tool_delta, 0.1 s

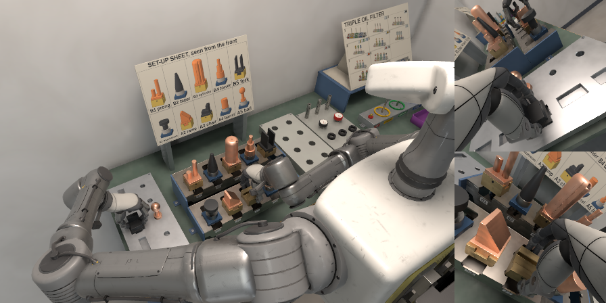R 81 907 693, 0 100 -1, -48 1 87, 56, tips 13 14 134, 26 86 136, 8 86 136, -11 46 61. L -311 950 602, 1 100 0, -86 1 -51, 36, tips 14 -23 134, 26 -74 136, 7 -75 135, -11 -43 71. Base. Camera 975, 0 71 70, 100 0 0

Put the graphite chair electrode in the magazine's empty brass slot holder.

R497504466500500500511t499495500i500506500m500506500r500499505 L500501500500500500482t503471492i498512496m500514495r500500497 B500500500
